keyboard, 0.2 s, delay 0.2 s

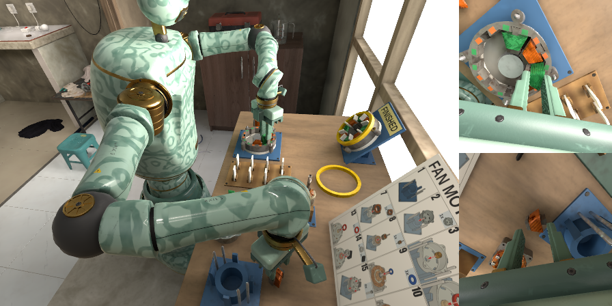R 65 520 241, 1 100 0, -76 1 -65, 34. L 92 518 707, 0 100 0, 54 0 -84, 18. Base. Camera 593, -5 64 76, 100 7 0

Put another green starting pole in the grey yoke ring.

L> a1 f5 w1 x18
